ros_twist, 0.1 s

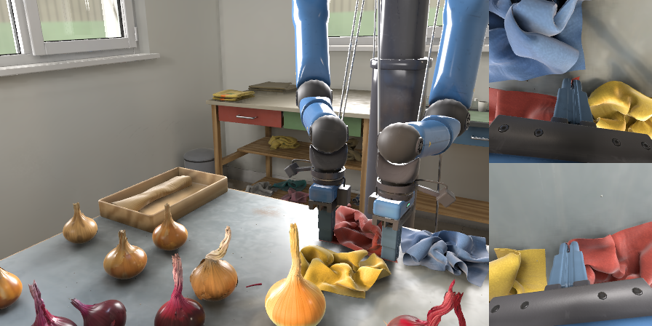R 501 65 13, 0 1 -100, -99 -15 0, 2. L 502 204 14, 0 0 -100, 100 1 0, 2. Base. Camera 1262 435 452, -75 -58 -31, -60 80 -3

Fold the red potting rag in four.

right_twist: {linear: {x: -0.013, y: -0.010, z: 0.070}, angular: {x: 0.01, y: -0.11, z: -0.26}}
right_gripper: {position: 0.003}
left_twist: {linear: {x: -0.020, y: -0.001, z: 0.070}, angular: {x: 0.01, y: -0.11, z: 0.00}}
left_gripper: {position: 0.003}
cmd_vel: {linear: {x: 0.000, y: 0.000}, angular: {z: 0.00}}
